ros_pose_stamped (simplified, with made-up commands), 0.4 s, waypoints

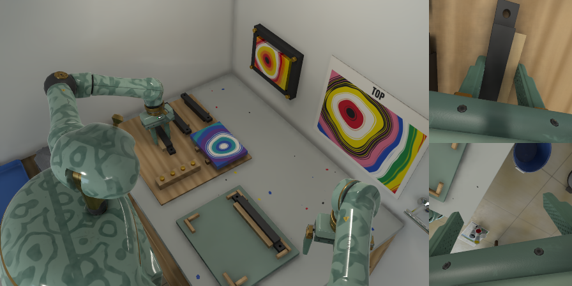R 524 -236 252, -1 0 -100, 78 -62 -1, 110. L 376 492 27, 1 -19 -98, -100 -4 0, 39. Base. Camera 75 -510 1118, 31 60 -74, 89 -46 0
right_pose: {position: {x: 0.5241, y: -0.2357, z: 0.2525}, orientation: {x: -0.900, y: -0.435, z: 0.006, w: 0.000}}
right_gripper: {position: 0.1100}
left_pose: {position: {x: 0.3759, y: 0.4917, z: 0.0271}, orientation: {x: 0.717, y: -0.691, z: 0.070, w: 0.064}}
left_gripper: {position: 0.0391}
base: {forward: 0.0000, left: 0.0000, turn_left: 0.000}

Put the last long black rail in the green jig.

right_pose: {position: {x: 0.5243, y: -0.2360, z: 0.2523}, orientation: {x: -0.900, y: -0.436, z: 0.007, w: 0.001}}
left_pose: {position: {x: 0.3761, y: 0.4921, z: 0.0299}, orientation: {x: 0.717, y: -0.691, z: 0.070, w: 0.066}}
left_gripper: {position: 0.0001}
